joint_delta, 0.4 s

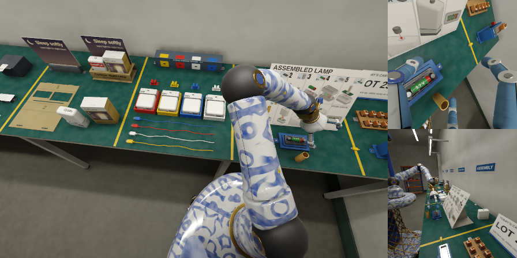R joints -47 61 -62 114 38 16 100, 544 -153 128, 26 -62 -74, -63 -69 35, 122, tips 0 -69 147, 60 35 147, -60 35 147. Torso joints 582. Base. Camera -2 180 787, 42 21 -88, 44 -90 0

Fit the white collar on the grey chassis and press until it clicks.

R497501499501500501502501t500499500i501501500m500500500 B498509500
